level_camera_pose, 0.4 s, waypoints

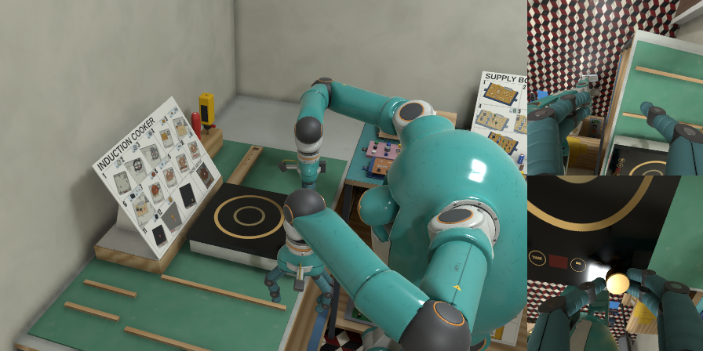R 134 864 1177, 6 100 5, 6 -5 100, 27, tips 0 -21 142, 12 24 146, -12 22 146. L 74 774 718, 0 100 3, -99 -1 17, 70, tips 0 44 146, 12 -43 147, -12 -43 147. Base. Camera 976, 0 55 83, 100 -1 0
R533716544506600505506495600027t500500500i500500500m500500500 L518693429500600503401499517070t500500500i500500500m500500500 B500500500

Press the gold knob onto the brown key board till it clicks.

R534714545500600500506500600027 L518694429500600503401500517070i500499500m500501500
